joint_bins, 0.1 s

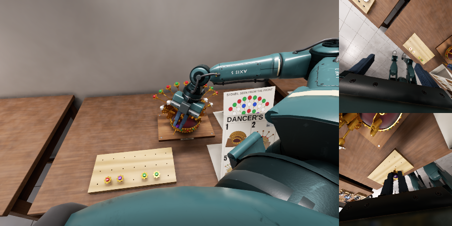R joints 97 78 -115 116 -77 60 -87, 368 -287 202, 1 38 -93, -88 -43 -18, 14. L joints 123 41 -97 92 -65 104 -128, 450 201 484, 0 0 -100, 0 -100 0, 110. Torso joints 458. Base. Head -36 46. Camera 95 -47 637, 57 -41 -72, -58 -81 0

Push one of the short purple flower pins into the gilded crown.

128 136 130 123 138 129 123 0 128 128 128 128 128 128 128 255 128 128 128 128 128 128
